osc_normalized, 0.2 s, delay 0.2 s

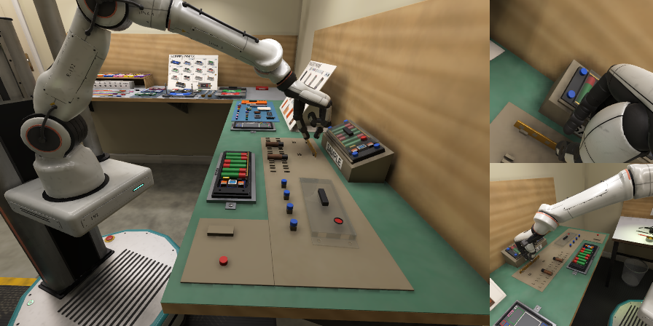R 698 423 880, 14 5 -99, 93 33 14, 2, tips 22 49 176, 22 84 179, 9 62 105, -14 57 94, -30 56 84. Base. Camera 749 -343 1143, -32 83 -46, 93 37 1

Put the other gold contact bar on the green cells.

[0.000, 0.000, -0.030, 0.000, 0.000, 0.000, 0.97, 0.000, 0.000, 0.000, 0.000, 0.000, 0.000, 0.000, 0.000, 0.000, 0.000, 0.000, 0.000, 0.000, 0.000, 0.000, 0.000, 0.000, 0.000]
